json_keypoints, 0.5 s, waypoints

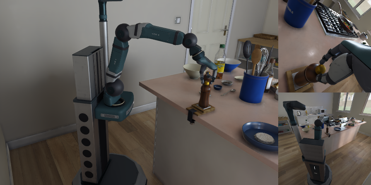R 593 -68 163, 0 0 -100, 99 -15 0, 15, tips 10 25 125, 21 65 126, 7 44 70. Base. Camera 457 -1208 578, -18 90 -41, 98 20 2
{"arm": {"points": [592.9, -67.8, 283.2, 575.8, -65.1, 163.2, 610.4, -70.5, 163.2], "thumb": [9.8, 24.7, 125.1], "index": [21.3, 65.4, 126.1], "middle": [6.6, 43.9, 70.0]}, "base": [0.0, 0.0, 0.000]}

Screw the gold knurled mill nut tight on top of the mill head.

{"arm": {"points": [592.9, -68.1, 283.1, 583.1, -66.3, 163.1, 603.1, -69.4, 163.2], "thumb": [10.6, 45.0, 122.6], "index": [22.5, 44.8, 121.4]}}
